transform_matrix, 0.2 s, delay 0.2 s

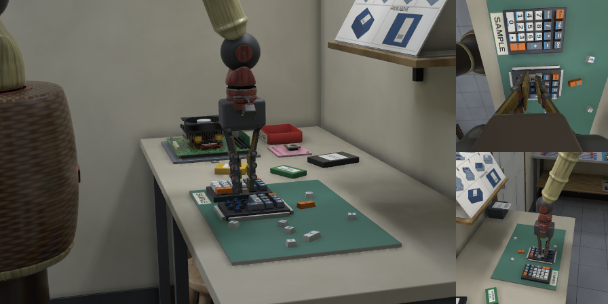R 545 -49 68, 0 0 -100, 100 -5 0, 15. Base. Camera 131 -1502 483, 25 94 -23, 96 -26 -3
matrix: 0.051 0.999 0.000 0.545 0.999 -0.051 0.003 -0.049 0.003 0.000 -1.000 0.068; gripper: 0.015
base: 0.000 0.000 0.000

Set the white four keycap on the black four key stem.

matrix: 0.053 0.999 0.000 0.546 0.999 -0.053 0.004 -0.051 0.004 0.000 -1.000 0.065; gripper: 0.013
